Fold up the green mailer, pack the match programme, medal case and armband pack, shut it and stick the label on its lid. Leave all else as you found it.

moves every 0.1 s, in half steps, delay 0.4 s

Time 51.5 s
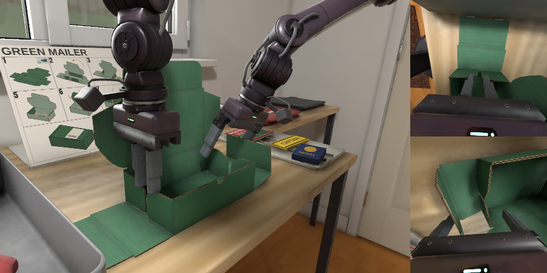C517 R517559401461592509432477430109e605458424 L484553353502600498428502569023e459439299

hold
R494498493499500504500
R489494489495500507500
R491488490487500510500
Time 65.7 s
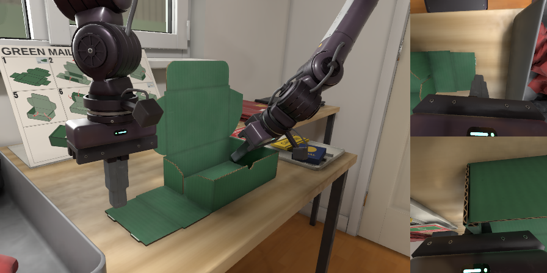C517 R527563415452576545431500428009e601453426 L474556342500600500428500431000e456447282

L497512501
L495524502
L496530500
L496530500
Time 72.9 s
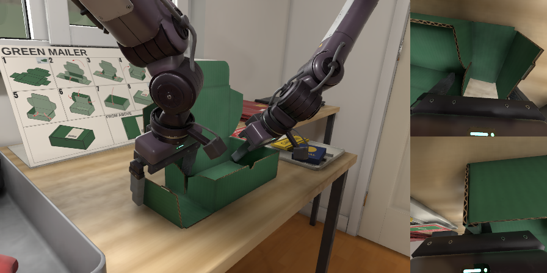C517 R527563415452575545431500427009e601453426 L488563372485593535434517427110e461457293

L510486508507502492500
L510474506514502486500
L510464506517500485500
L512460509517500485500
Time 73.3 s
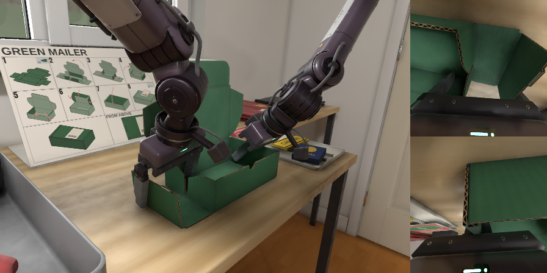C517 R527563415453575545431500427009e601453426 L489563373485593534434516427110e462459295

L513462510513500488500e490484477
L516464513510502491500e494486489
L519468516507502494500e496490499
L517474516e500494506
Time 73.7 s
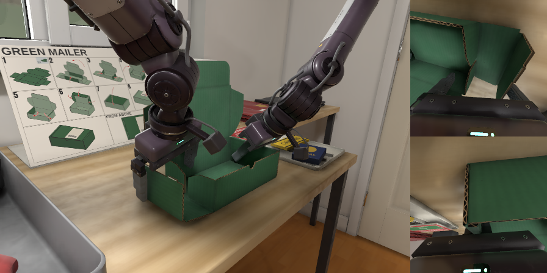C517 R527563416453575546431500428009e601453426 L489557374493590542436528429110e459456288

L504498501497500501500e503500510
L489524485491500507500e504506512
L483542478490500509500e507512516
L485546479490500509500
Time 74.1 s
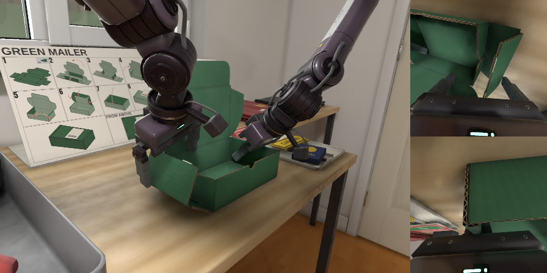C517 R527563416453575546431500428009e601453426 L491551376495589546436532430110e458453287

L492538488493500506500
L500524496
L501510498
L501502498
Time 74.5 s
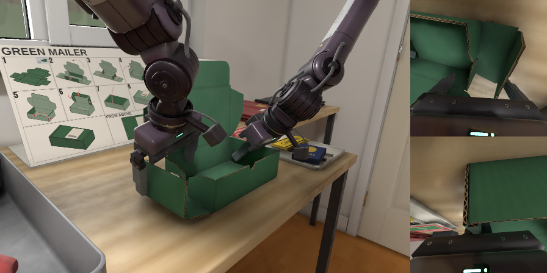C517 R527563415452575545431500427009e601453426 L488559372489592538434523428110e459455290

hold
hold
L507498505503500499500
L511494511507500494500
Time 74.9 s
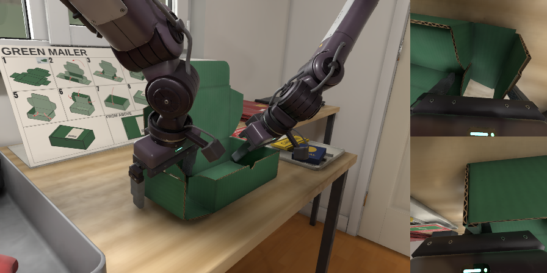C517 R527563415452575545432500427009e601453426 L488563372489592537434521428110e460457291

L508486507513500488500
L503480503517500485500
L503474499520500482500e487488456
L504470501520500482500
L505470504517500483500
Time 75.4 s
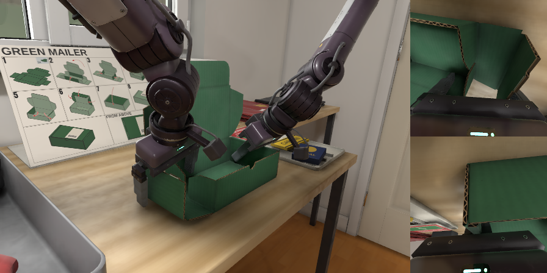C517 R527563415452575545432500427009e601453426 L489561374493590542435528429110e460457289

L508472507516500487500
L511476511512500492500
L516480515506500496500
L520480519504500495500
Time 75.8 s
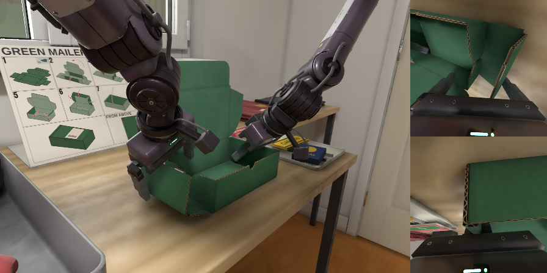C517 R527563415452575545432500427009e601453426 L490555374504584554440546434110e457455279

L523480522507500492500
L519484518514500486500e501504496
L511490511519500484500
L506494502513500488500
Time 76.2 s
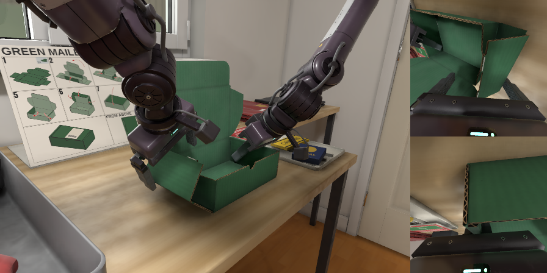C517 R527563415452575545431500427009e601453426 L492550377508580559443552437110e457455277

hold
L502498501503500499500
hold
L502500501
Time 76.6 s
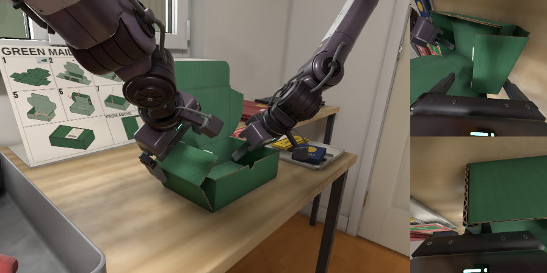C517 R527563415452575545431500427009e601453426 L495548380515573567448564443110e458456275

L502500501500500500460
L502500501500500500460
L502498501500500500460
hold
L502498501503500499460
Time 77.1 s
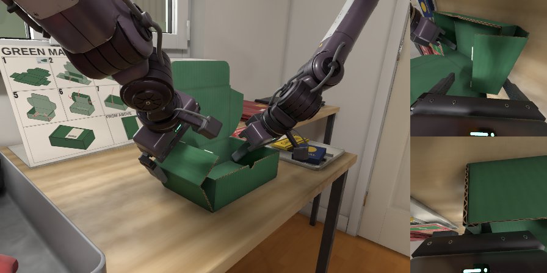C517 R527563415453575545431500428009e601453426 L495548380516572567448564443110e458457274

hold
L501500498500500500500
hold
hold
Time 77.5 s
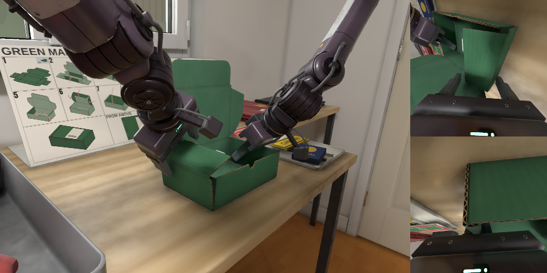C517 R527563415452575545431499427009e601453426 L495548380516572568449564443066e458457274

hold
L500506496500498504479
L496514490498496510500
L495516491491494516500
L498510499484494524500
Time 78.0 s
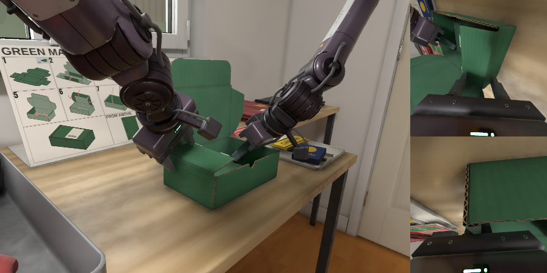C517 R527563415452575545431499427009e601453426 L495548380515572567448564443056e458457274

L501504503481496527500e503494553
L505502504481496527500
L503504503482496529500
L503506503480498529500
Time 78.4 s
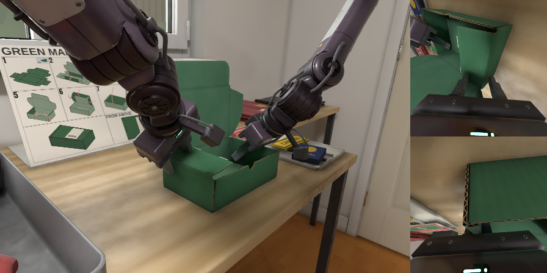C517 R527563415453575545431500427009e601453426 L493551378506576564445556438036e458458277

L503508503480498529500
L500510504479498530500
L500514504481498531500e538544550
L501516503486498531500e542554534
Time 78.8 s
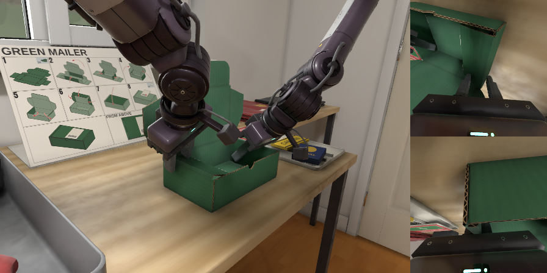C517 R527563415453575546431500428009e601453426 L494552379486584552436533430036e460458290

L501518498489500528500e538548524
L499520497492500525500
L497520497496500520500
L495520496502502518500
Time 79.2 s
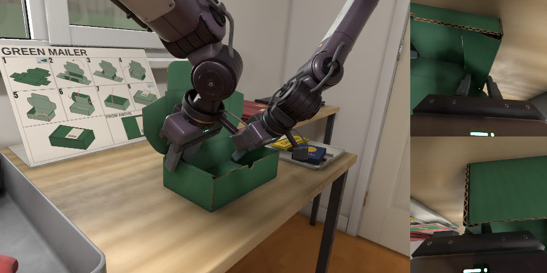C517 R527563416453575546430500428009e601453426 L494554380465585539433507426036e468467300

L491520490507502514500
L487516484510502508500
L487512484507500505500
hold
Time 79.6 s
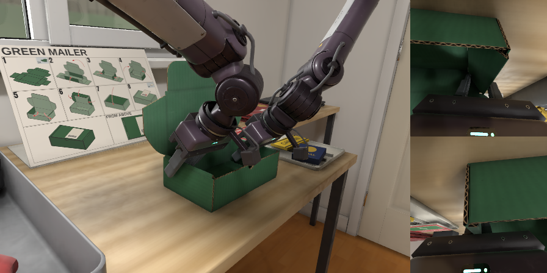C517 R527563415453575546431500428009e601453426 L493558380451579536433491426036e473471304

hold
hold
L495502496505500493464
L497502497511500489500e482484486
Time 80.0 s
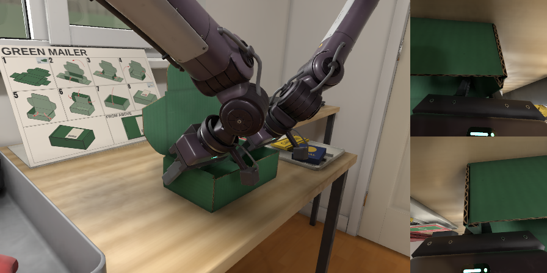C517 R527563415452575545431499427009e601453426 L492561378447574541433492427036e472468305

L497502497509500493500
hold
hold
hold
